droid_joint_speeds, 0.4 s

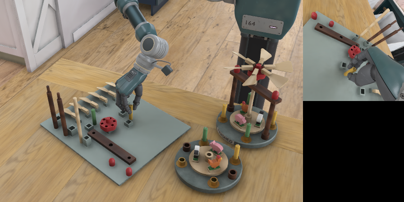R joints 99 78 -124 128 -145 71 -79, 442 -319 60, 0 0 -100, 83 -56 0, 8, tips 15 34 124, 24 56 126, 7 57 125, -10 40 66, -22 39 59. Torso joints 640. Base. Camera 1322 144 869, -72 -32 -62, -40 92 0

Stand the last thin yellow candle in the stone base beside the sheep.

[0.00, -0.02, 0.01, -0.01, 0.02, 0.01, 0.02, 1.00, 0.003, 0.025, -0.005, -0.002, -0.001, -0.003, -0.002, -0.010, -0.003, 0.000, 0.000, -0.008, 0.002, 0.000, -0.007, 0.000, 0.000, 0.000, 0.000]
